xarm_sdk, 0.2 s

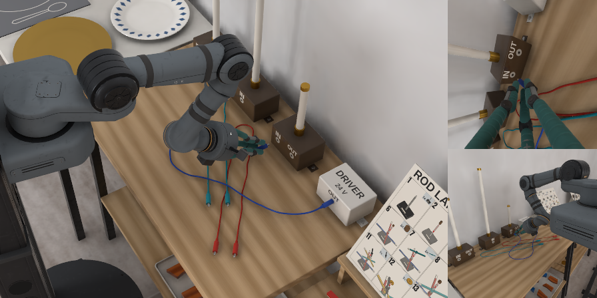R 593 11 54, 77 16 -61, -13 -91 -39, 15. Base. Camera 46 -1121 1523, 24 60 -76, 93 -36 1
arm.set_servo_cartesian([592.5, 10.6, 53.9, -147.3, -43.1, -31.9])
arm.set_gripper_position(97)
base.move(0.0, 0.0, 0.0)

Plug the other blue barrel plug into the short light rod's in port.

arm.set_servo_cartesian([597.9, 11.1, 53.9, -147.3, -43.1, -32.0])
arm.set_gripper_position(0)
base.move(0.0, -0.2, 0.0)
